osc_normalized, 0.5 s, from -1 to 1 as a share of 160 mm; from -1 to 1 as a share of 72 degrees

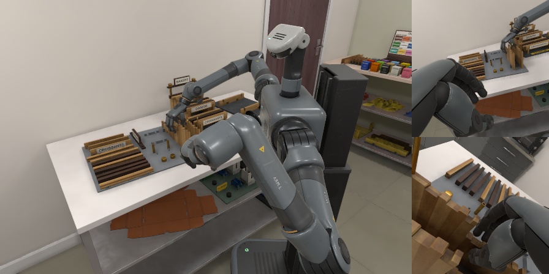R 516 -336 95, 1 9 -100, 82 57 6, 21, tips 17 28 124, 25 65 125, 6 66 125, -14 66 121. L 324 294 319, -18 -42 -89, -72 67 -17, 29, tips 17 -24 123, 26 -70 125, 6 -70 124, -15 -70 121. Base. Camera 285 898 728, 6 -87 -48, -100 -5 -3

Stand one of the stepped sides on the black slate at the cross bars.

[-0.004, -0.001, -0.025, 0.000, 0.000, 0.000, 0.74, 0.000, 0.030, -0.002, 0.001, -0.033, -0.001, 0.000, -0.040, 0.005, 0.003, -0.037, 0.000, 0.000, 0.000, 0.000, 0.000, 0.000, 0.000, 0.39, 0.000, 0.000, 0.000, 0.000, 0.000, 0.000, 0.000, 0.000, 0.000, 0.000, 0.000, 0.000, 0.000, 0.000, 0.000]
